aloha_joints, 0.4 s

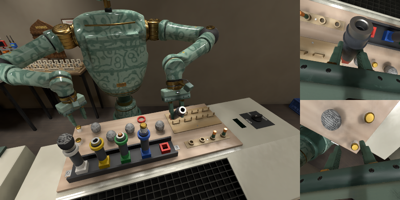R joints 71 56 -88 126 99 -99 55, 353 -224 77, 1 2 -100, 71 -71 0, 45. L joints 91 48 -101 110 87 -83 93, 502 218 130, 36 1 -93, 1 -100 0, 32. Torso joints 409. Base. Camera 902 18 523, -80 17 -58, 23 97 -4
[1.590, 0.839, -1.766, 1.926, 1.520, -1.444, 1.627, 0.29, 1.233, 0.985, -1.528, 2.192, 1.736, -1.732, 0.968, 0.41, 0.409, 0.000, 0.000, 0.000]

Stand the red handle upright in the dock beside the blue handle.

[1.538, 0.749, -1.766, 1.974, 1.125, -1.440, 1.876, 0.20, 1.159, 1.046, -1.541, 2.176, 1.660, -1.672, 0.884, 0.41, 0.411, 0.000, 0.000, 0.000]
